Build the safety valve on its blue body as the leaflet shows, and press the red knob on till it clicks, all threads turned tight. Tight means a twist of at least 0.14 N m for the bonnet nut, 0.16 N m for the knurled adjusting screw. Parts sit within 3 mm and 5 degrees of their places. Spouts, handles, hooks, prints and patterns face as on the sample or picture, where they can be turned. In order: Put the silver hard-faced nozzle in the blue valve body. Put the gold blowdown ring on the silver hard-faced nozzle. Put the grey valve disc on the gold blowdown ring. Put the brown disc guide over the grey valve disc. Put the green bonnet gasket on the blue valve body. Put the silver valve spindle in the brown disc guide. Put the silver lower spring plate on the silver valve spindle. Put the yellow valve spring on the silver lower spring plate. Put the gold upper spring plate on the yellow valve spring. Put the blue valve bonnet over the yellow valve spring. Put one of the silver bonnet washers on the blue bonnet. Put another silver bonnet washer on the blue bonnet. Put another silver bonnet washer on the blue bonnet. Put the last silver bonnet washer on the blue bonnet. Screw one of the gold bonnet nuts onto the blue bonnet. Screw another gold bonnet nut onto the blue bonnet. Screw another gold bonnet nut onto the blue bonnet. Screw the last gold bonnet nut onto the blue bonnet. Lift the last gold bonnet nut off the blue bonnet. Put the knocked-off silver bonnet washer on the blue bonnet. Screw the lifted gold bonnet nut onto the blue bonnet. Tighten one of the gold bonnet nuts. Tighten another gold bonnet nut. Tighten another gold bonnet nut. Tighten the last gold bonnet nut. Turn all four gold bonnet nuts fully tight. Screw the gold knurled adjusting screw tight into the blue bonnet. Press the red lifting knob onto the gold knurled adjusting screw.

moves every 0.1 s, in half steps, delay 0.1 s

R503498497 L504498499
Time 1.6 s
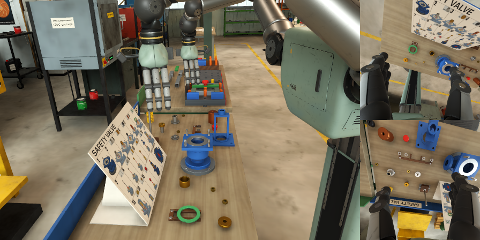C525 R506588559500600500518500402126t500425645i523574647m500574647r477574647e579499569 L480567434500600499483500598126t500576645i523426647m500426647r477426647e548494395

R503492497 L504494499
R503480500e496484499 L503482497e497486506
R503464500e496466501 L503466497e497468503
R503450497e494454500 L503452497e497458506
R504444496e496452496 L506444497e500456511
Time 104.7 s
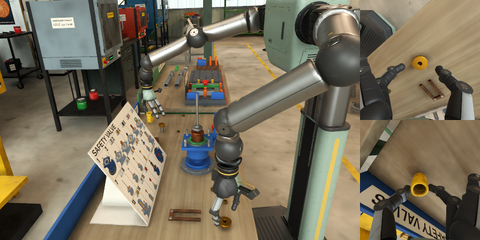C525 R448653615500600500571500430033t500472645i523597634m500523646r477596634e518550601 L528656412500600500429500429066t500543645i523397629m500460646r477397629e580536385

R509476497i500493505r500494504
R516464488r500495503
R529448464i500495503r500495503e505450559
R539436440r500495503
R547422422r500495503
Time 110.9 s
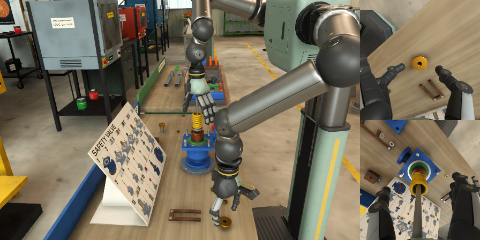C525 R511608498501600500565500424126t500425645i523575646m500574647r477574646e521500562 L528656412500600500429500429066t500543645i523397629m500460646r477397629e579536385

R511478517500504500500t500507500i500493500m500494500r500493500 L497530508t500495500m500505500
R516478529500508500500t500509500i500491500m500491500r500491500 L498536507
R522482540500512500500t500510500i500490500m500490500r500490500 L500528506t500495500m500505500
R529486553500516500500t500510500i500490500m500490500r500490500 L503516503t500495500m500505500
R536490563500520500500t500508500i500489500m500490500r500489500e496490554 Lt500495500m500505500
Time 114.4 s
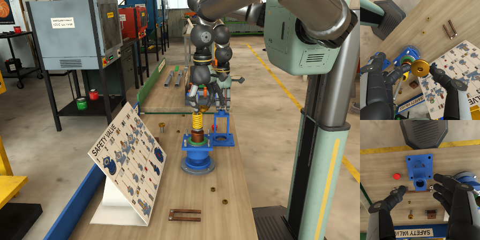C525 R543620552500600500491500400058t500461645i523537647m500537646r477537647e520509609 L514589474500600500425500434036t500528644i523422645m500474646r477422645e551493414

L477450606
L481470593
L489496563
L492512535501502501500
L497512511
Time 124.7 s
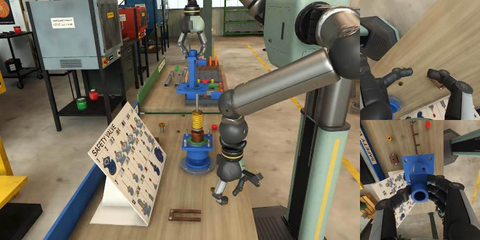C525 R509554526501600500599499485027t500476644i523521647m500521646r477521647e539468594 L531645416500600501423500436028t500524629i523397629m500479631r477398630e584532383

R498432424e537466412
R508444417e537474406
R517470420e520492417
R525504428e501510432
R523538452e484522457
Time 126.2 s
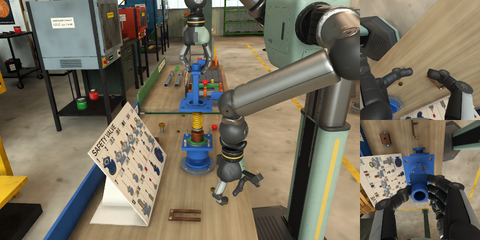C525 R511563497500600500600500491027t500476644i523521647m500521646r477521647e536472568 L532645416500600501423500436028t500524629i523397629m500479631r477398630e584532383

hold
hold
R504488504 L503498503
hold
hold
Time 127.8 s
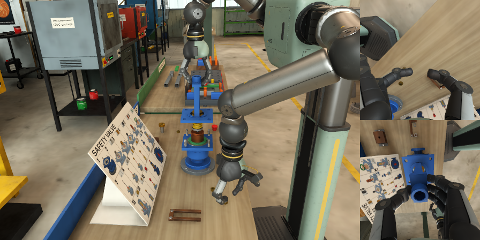C525 R511576498502600500600498492027t500476644i523521647m500521646r477521647e531478567 L531645417500600501423500436028t500524629i523397629m500479631r477398630e584532383

R503526503e490518490
R503518503e493514493
R503514503e494512491
R506510503e496510493
R503500503e497506494
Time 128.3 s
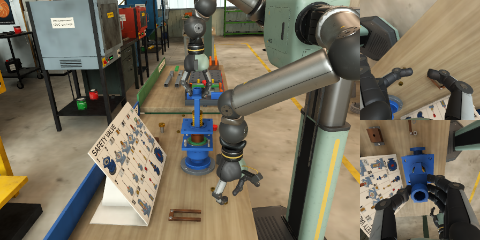C525 R511587498502600500600498492027t500476644i523521647m500521646r477521647e528484566 L531645417500600501423500436028t500524629i523397629m500479631r477398630e584532383

R503494503e501500496
Re501498496
R504488504
hold
R501492504
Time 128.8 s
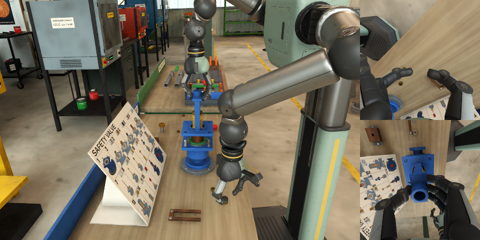C525 R511588498502600500600498492027t500476644i523521647m500521646r477521647e527485566 L531645417500600501423500436028t500524629i523397629m500479631r477398630e584532383

R500498503
R501500504
R503500503497502500500
R503500503
R503500503500500500500
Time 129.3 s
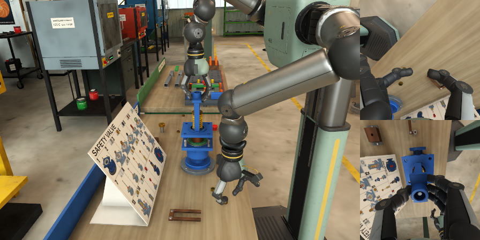C525 R511591498502600499600498491027t500476644i523521647m500521646r477521647e526487566 L531645417500600501423500436028t500524629i523397629m500479631r477398630e584532383

R504500501
R504500501
R504500501
R503498503
R503498503
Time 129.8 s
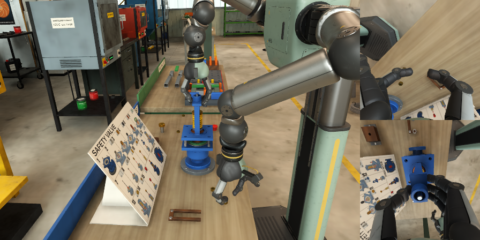C525 R511594498503600500600497491027t500476644i523521647m500521646r477521647e525488565 L531645417500600501423500436028t500524629i523397629m500479631r477398630e584532383

R503498503e500504494
R503500503e500504494
R503500503e500504494
R503500503e499504493
R503500503e499504493
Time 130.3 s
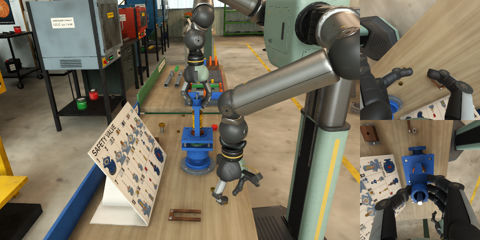C525 R511596498503600499600497491027t500476644i523521647m500521646r477521647e525490564 L531645417500600501423500436028t500524629i523397629m500479631r477398630e584532383

R504500504e500504494
R504500504e499506496
R503500503e499506496
R503498503e500504494
Re500502494
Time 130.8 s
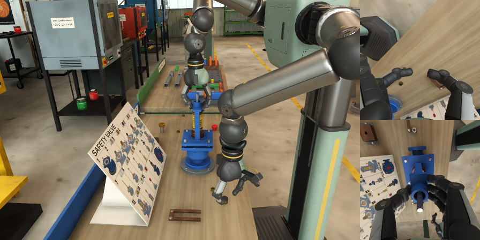C525 R511600498503600500600497491027t500476644i523521647m500521646r477521647e524491564 L531645417500600501423500436028t500524629i523397629m500479631r477398630e584532383

R504490501
hold
hold
R503498503t500534483i500483495m500479492r500482493
Rt500530488i500496499m500487497r500496499
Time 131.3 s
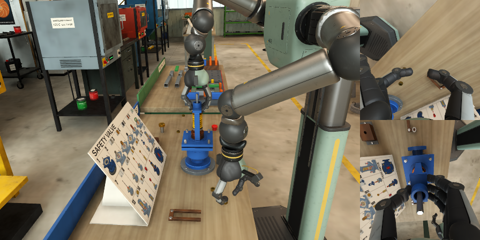C525 R511600498502600499600497491027t500476644i523521647m500521646r477521647e524492564 L531645417500600501423500436028t500524629i523397629m500479631r477398630e584532383

Rt500505503i500525505m500511505r500521505
Rt500472507i500553499m500537504r500562495
Rt500449501i500568487m500541501r500572484
Rt500454499i500551483m500536496r500551484
Rt500468495m500523495
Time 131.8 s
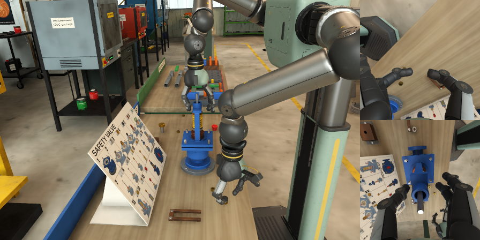C525 R511600498502600499600498491075t500458651i523568649m500551652r477572647e524492564 L531645417500600501423500436028t500524629i523397629m500479631r477398630e584532383

Ri500513491r500512492
Rt500491497i500509493r500509493
R503496503t500497498i500508494m500500499r500507494
R503480503t500502498m500495499
R503458503499496501500t500506499m500492500e513472504
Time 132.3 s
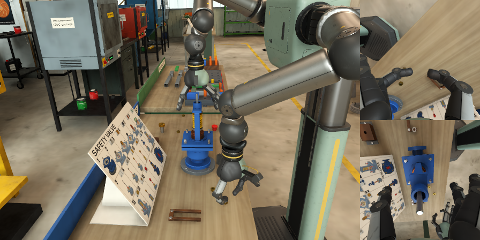C525 R511600498502600499600498491126t500427646i523600631m500573647r477601631e524492564 L532645417500600501423500436028t500524629i523397629m500479631r477398630e584532383

R506430506499488501500t500509499m500491500e521454510
R510410507499482499500t500510500m500490500e528444517
R517394512499472499500t500509500m500489500
R524388516497464500500t500507500m500489500
R534390523497460500500t500506499m500489499
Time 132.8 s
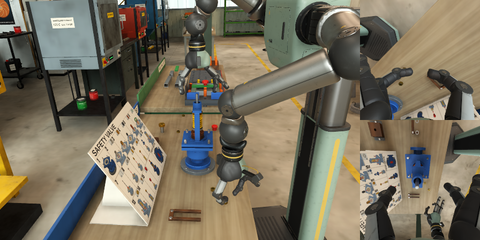C525 R513581499502600498600498506102t500438646i523602629m500558647r477602629e530479569 L532645417500600501423500436028t500524629i523397629m500479631r477398630e584532383

R542398532497456500500t500506499m500489499
R546420542496454499500t500507499m500489495
R546450553497456497500t500508500m500489491e533464557
R539492560497458497500t500509500m500489488e517482555
R530528566497454497500t500509497m500490488
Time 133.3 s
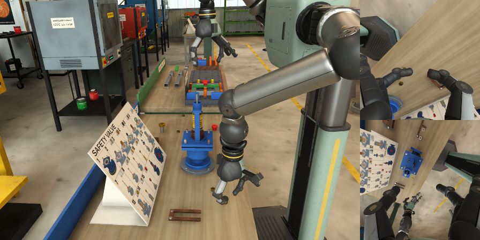C525 R524558508504600496590499545075t500447645i523602629m500540642r477602629e541464583 L532645417500600501423500436028t500524629i523397629m500479631r477398630e584532383

R517564567497450497500t500509494m500490493
R507586565497448497500t500509491m500490496
R498598558496446496500t500509488m500491499
R491604551496446496500t500510489m500494500e463542508
R485610545497448497500t500510492m500496500e461546494
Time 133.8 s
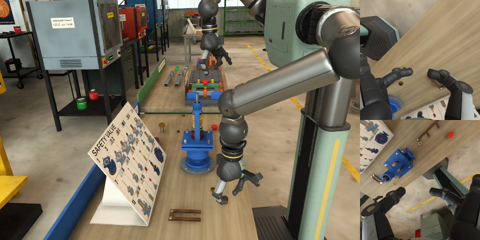C525 R528575525508600495559499580045t500462637i523602629m500525631r477602629e537470596 L531645417500600501423500436028t500524629i523397629m500479631r477398630e584532383

R482610539497452497500t500508496e456554487
R478612535497456497500t500507499e452568488
R475612532499460499500t500506501e442598500
R474614531499468499500t500503500m500498499e442618512
R474612525499478499500t500505499i500497502m500493497r500497503e452620513
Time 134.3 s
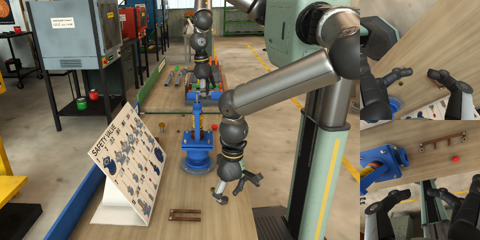C525 R522606535513599498520499598029t500474628i523602629m500521631r477602629e524488595 L532645417500600501423500436028t500524629i523397629m500479631r477398630e584532383

R477612522500488500500t500502500i500501500m500501500r500501500e463620511
R478612518500494503500t500502499i500500501m500498499r500499500e475602500
R480614514t500501501i500502499m500504502r500501499e482606498
R483608508m500502501r500502498e487600496
R489602508e494596494
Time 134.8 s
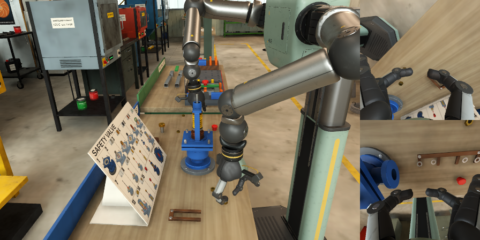C525 R515637540514599499508500600024t500477628i523603629m500519630r477600632e515518597 L532645417500600501423500436028t500524629i523397629m500479631r477398630e584532383

R491588506e501586499
R497566503e503560494
R501538501
R503518500
hold
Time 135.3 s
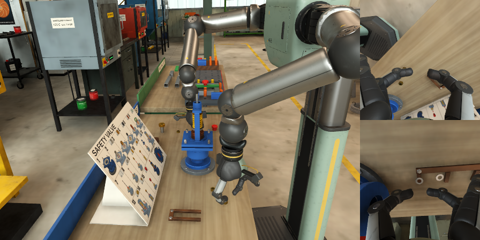C525 R513659541514599499508499600025t500478629i523602629m500520630r477601631e515537595 L531645417500600501423500436028t500524629i523397629m500479631r477398630e584532383

hold
hold
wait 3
R499500501
hold
hold
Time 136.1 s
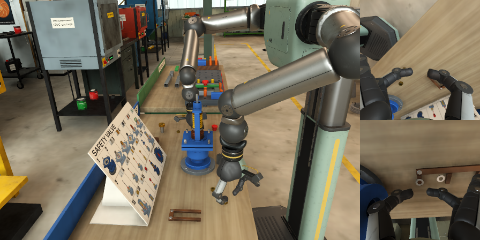C525 R513659541514599499508500600025t500478629i523602629m500520630r477601631e515538595 L532645417500600501423500436028t500524629i523397629m500479631r477398630e584532383

R503498503
R503500503
R503512503
R503526503
R503530503
R501526501e504528499
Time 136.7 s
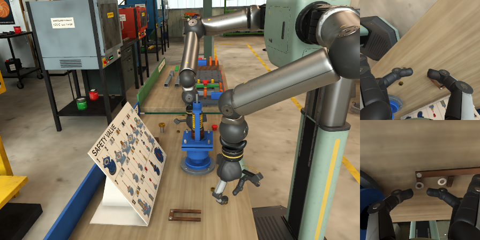C525 R513663541514599499508499600025t500478629i523602629m500520630r477601631e515540594 L532645417500600501423500436028t500524629i523397629m500479631r477398630e584532383

R501514501e504522504
hold
hold
hold
R501500501t500502500m500498500r500501499
Rt500505500m500495500
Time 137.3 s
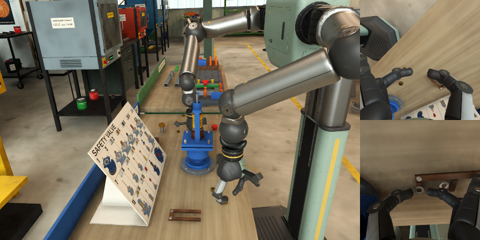C525 R513666541514599499508500600025t500478629i523602629m500520630r477601631e516544594 L532645417500600501423500436028t500524629i523397629m500479631r477398630e584532383

Rt500505500
R501500501t500504500m500495500r500502498
Rt500503500m500495500
Rt500503500m500495500
Rt500499499m500499499
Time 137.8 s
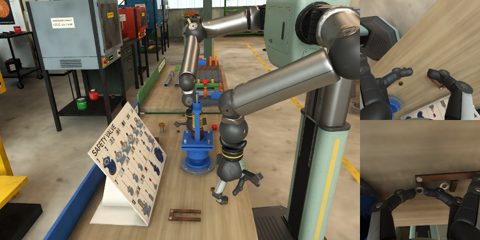C525 R513666541514599499508500600014t500482629i523603629m500515631r477600632e516544594 L532645417500600501423500436028t500524629i523397629m500479631r477398630e584532383

R503500503499500499500t500501498i500498501m500496497r500501499
Ri500495505m500495497r500497502
Rt500503498i500494505m500495498r500495504
Rt500503499i500494505m500496499r500495504
R501496501i500494505r500498502
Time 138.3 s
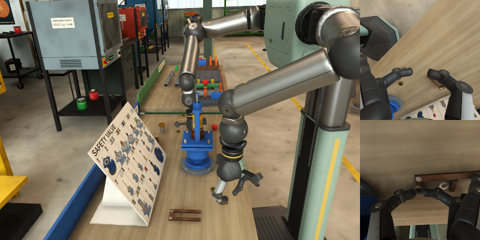C525 R513666541514599499508500600011t500483628i523601631m500512629r477594637e516544594 L532645417500600501423500436028t500524629i523397629m500479631r477398630e584532383

R501494501t500503499i500494505r500499501
R501488501t500503499i500494505m500497499
R500482500i500494505
R493472498499504501500t500503499i500494505m500496499
R485460495500512500500
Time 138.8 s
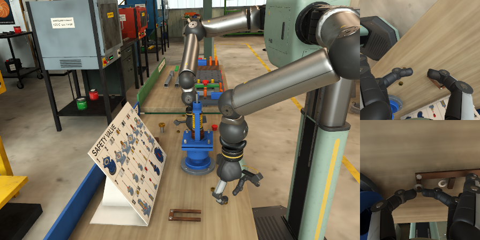C525 R513663541514599499509500600009t500484628i523594636m500511630r477592638e515542595 L532645417500600501423500436028t500524629i523397629m500479631r477398630e584532383

R466442485500530500500
R454428472500550500500
R451420458500564500500
R457416447500572500500
R469414433500570500500
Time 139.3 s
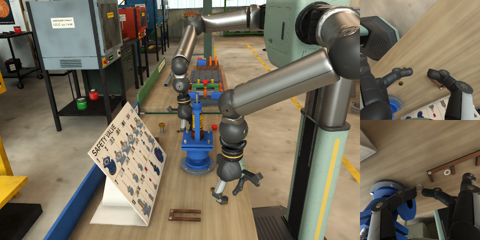C525 R502646533512599493548500588009t500485628i523591639m500511630r477591638e515535597 L532645417500600501423500436028t500524629i523397629m500479631r477398630e584532383

R481416423500560500500
R499426421500538500500
R513442427e494474442
R519468445500502500500e497482450
R519490465
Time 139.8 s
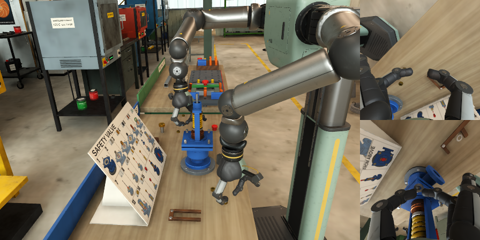C525 R499627513509599489576500564009t500485628i523591639m500511630r477591638e513529587 L532645417500600501423500436028t500524629i523397629m500479631r477398630e584532383

R512500486
Rt500503499m500495498
hold
hold
R504502501499498499500
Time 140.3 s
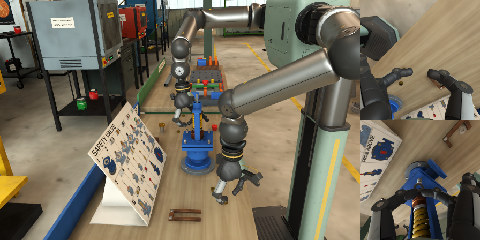C525 R501626510509599489577500564007t500485628i523591639m500510630r477591638e513528583 L531645417500600501423500436028t500524629i523397629m500479631r477398630e584532383

R506506500497496494500
R504508501497496494500
R504506501497496494500
hold
R503500503
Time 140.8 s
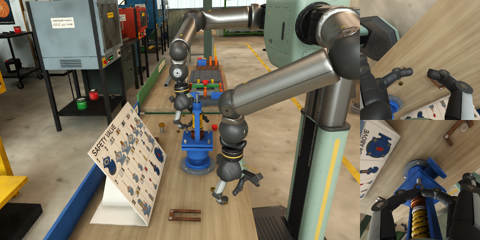C525 R502628509514598488574498567007t500485628i523591639m500510630r477591638e513530583 L532645417500600501423500436028t500524629i523397629m500479631r477398630e584532383

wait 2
R503500503
R501504504
R501508504
R501510504
R503510503
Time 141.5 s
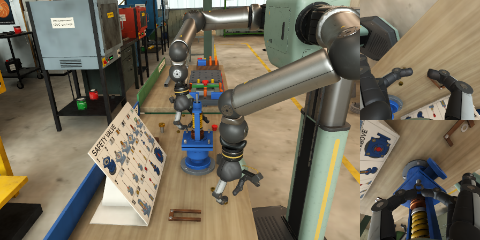C525 R502629510514598488574498567007t500485628i523591639m500510630r477591638e513531583 L532645417500600501423500436028t500524629i523397629m500479631r477398630e584532383

R503508503
R503508503
R501510501
R503512503
R501510501
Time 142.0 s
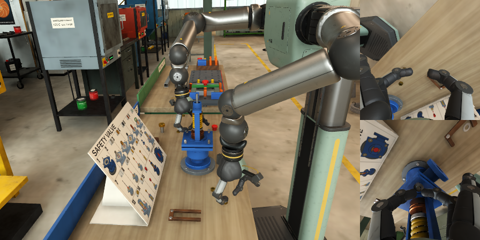C525 R502632510514598488574498567007t500485628i523591639m500510630r477591638e513532582 L532645417500600501423500436028t500524629i523397629m500479631r477398630e584532383

R501508501
R503504503
hold
hold
Rt500502500
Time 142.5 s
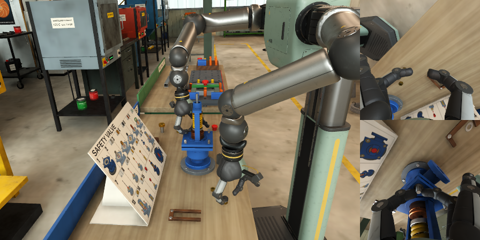C525 R502634510514598488574498567007t500485628i523591639m500510630r477591638e514534582 L532645417500600501423500436028t500524629i523397629m500479631r477398630e584532383

Rt500501500m500499499
Rt500499500m500501500
hold
Rt500498500m500502500
Rt500498500m500502500
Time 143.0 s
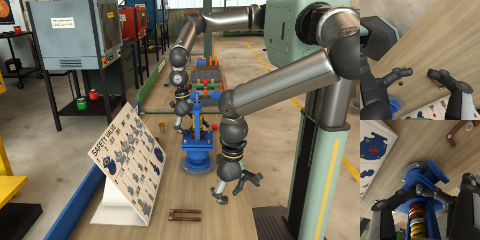C525 R502634510514598488574498567008t500485629i523591639m500511630r477591638e514534582 L532645417500600501423500436028t500524629i523397629m500479631r477398630e584532383

Rt500496500m500504500
Rt500492500i500504497m500508500r500504497
Rt500487501i500507495m500511500r500506496
Rt500483501m500512500r500508493
Rt500480501i500506495m500512500r500508494
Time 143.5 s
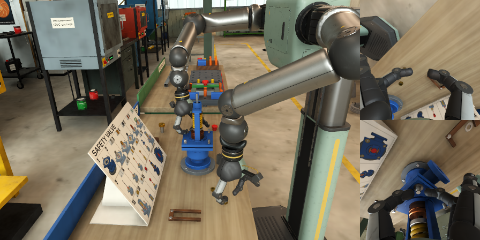C525 R502634510514598488574498567022t500478628i523594637m500518630r477594637e514534582 L532645417500600501423500436028t500524629i523397629m500479631r477398630e584532383

Rt500479504m500512503r500506495
Rt500477510m500512508r500504497
Rt500478513i500504497m500512512r500502498
Rt500482512
R501500501t500503506i500504496
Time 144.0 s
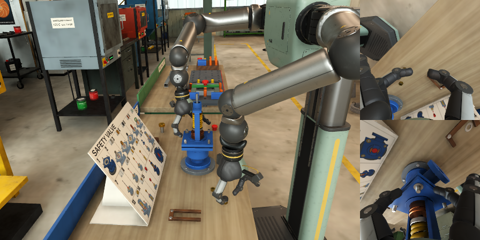C525 R502634510514598488574498567069t500450637i523598633m500537638r477602629e514533582 L532645417500600501423500436028t500524629i523397629m500479631r477398630e584532383

Rt500512501i500503497r500503497
Rt500514498
Rt500510497r500504496
Rr500504496
R501496504t500503499
